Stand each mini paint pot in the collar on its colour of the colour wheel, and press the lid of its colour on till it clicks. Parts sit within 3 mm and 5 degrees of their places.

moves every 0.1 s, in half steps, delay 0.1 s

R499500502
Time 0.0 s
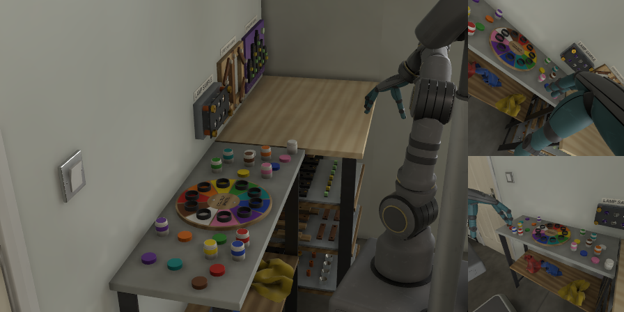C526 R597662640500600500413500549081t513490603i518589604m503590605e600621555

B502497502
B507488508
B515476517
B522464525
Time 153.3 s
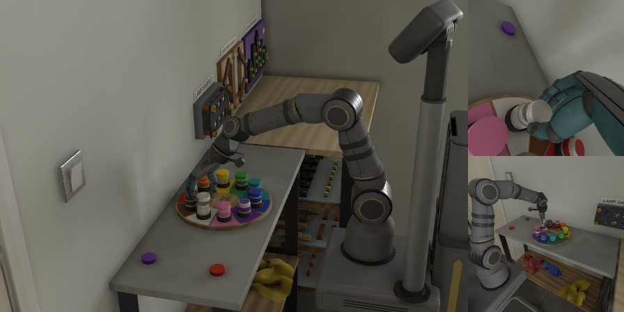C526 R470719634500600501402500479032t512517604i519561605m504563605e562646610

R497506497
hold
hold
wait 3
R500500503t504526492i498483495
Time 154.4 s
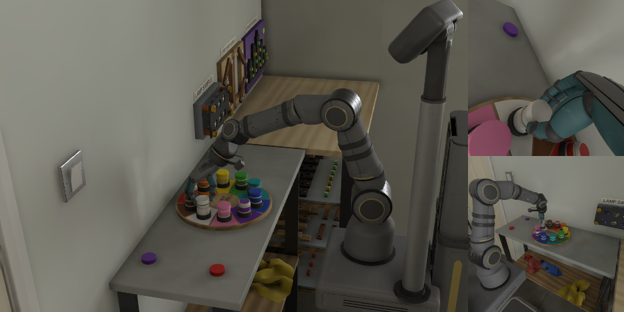C526 R470720633499600500402499479032t514517604i518561605m504562605e561646610

hold
hold
R503504500501500502500t501521495i500487497
R503506500i500486497
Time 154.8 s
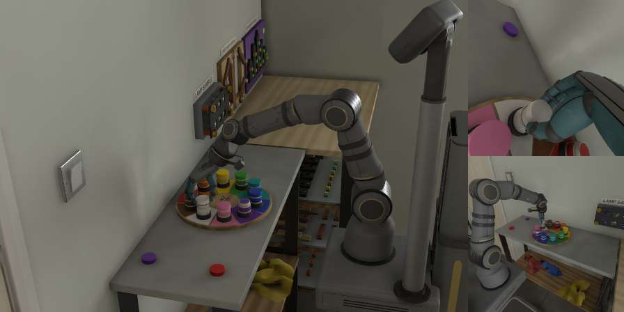C526 R470720633499600500402499479032t514517604i517562605m503562605e561647611

R500510500t501522494m501492498
R500512500501500502500t501523494i500485497
R500514500
R500510500t500512498i500493499m500496499
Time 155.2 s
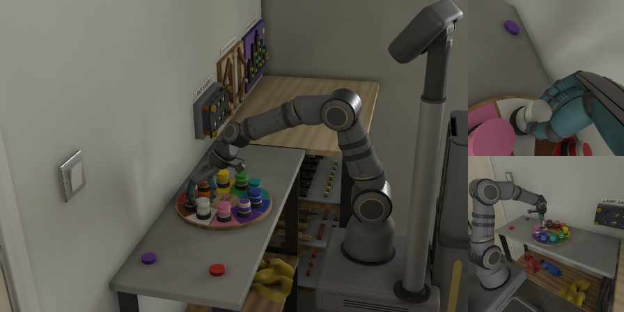C526 R470722633498600501402499479032t514517604i518561605m504562605e562646611

R498504501t500499500i499500500m499500500
Ri499501500m499501500
Rt500499500i499502500m500502500
Rt500499500i500502500m500502500
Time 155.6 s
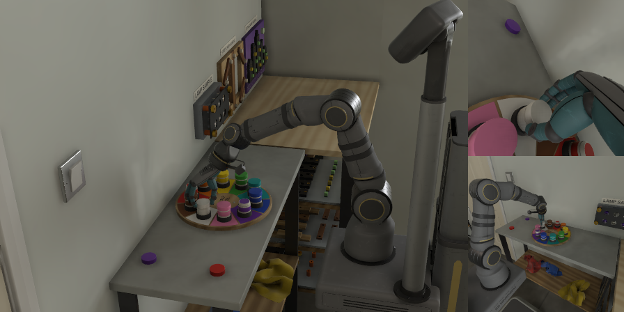C526 R470723633498600501402498478036t514515605i517563606m503563605e561647611

Rt500498500i500503500m500503500
Rt500493500i500507500m500506500
Rt499494500i500505500m500505500
Rt499496500
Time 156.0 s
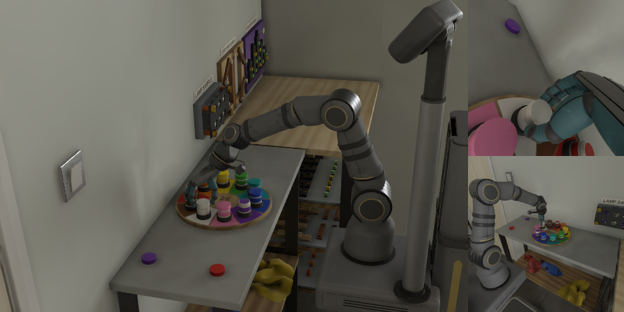C526 R470723633498600501402498479044t514511605i517568606m503568605e561647611

hold
R501490502
R501472502i501500500
R500466503499500498500t500507500i501495500m500494500
Rt500512500i500489500m500489500
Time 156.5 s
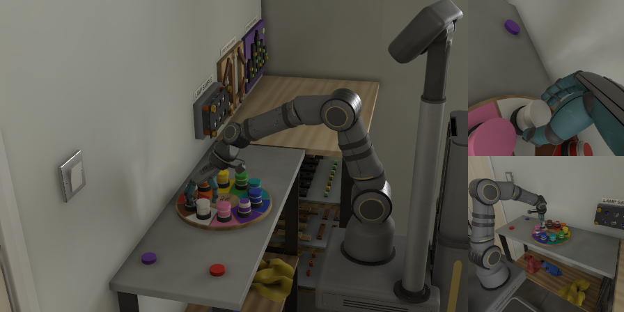C526 R470721633498600501402498479048t513509605i517569606m503570605e562646610

R498494501497498497500t500512500i500488500m500488500
R498502501t500511500i500487500m500488500
R498504501499500498500i500494500m500495500
R500504500i500495500m500495500
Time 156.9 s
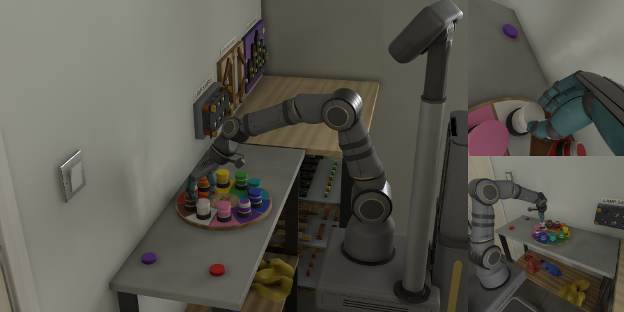C526 R470719633499600500402500478025t513520605i518557606m503557605e562646610

R500506500m500499500
R500506500t500507498i500493498m500496499
R498510501t500502500i500499500m500498500
R498518501m500499500
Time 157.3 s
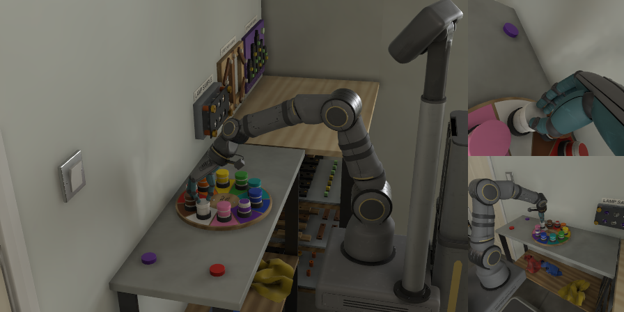C526 R470720633500600500402500478015t513525605i518552605m503553605e562646611

R501526502
R500536500t499499500i500502500
R501538502500500497500i500503500
R498538501
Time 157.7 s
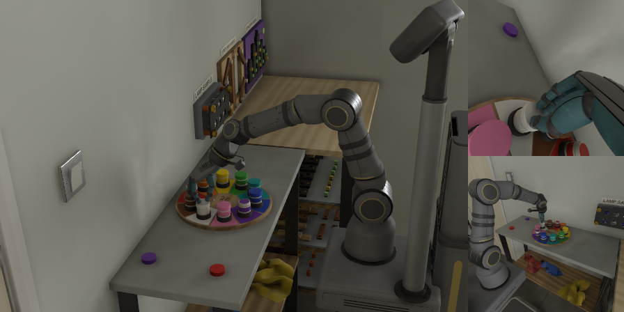C526 R470720633499600500402499478011t513527604i518551605m503552605e561646611

hold
Rt500501500i500499500m500499500
Rt500508498i500495499m500497499
Rt501515495i499491497m500495498
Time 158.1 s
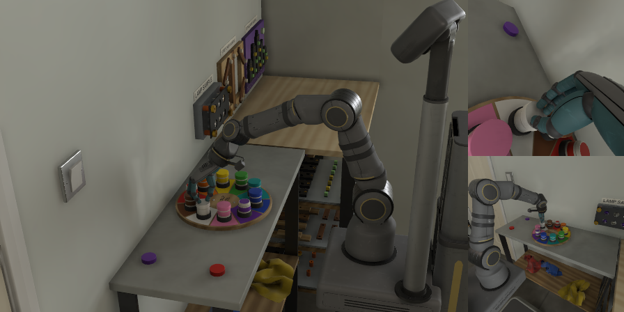C526 R470720633499600500402499479012t513527603i518551604m503552605e561647611

R500524500t501514496i499492498m500496499
R498500501t500506498i500498499m500501500
R491480492t499490502i501511502m500510502
R486466480500498500500t499478503i501521503m500514502
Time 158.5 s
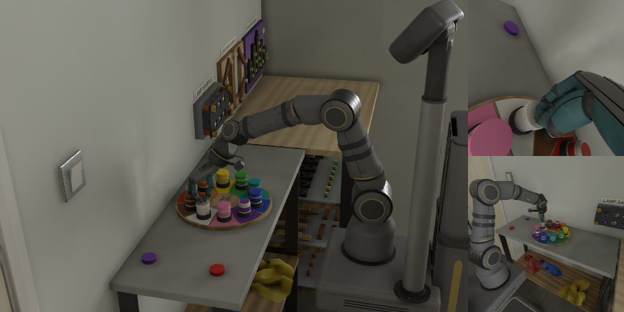C526 R470721634500600500402500478000t514535601i517545603m503548603e561647611

R473464460t499475503i500523502m500521502
R455476439500498500500t500481502i500517501m500517501e481504480
R441486419500498500500
R434494407500496500500t500495500
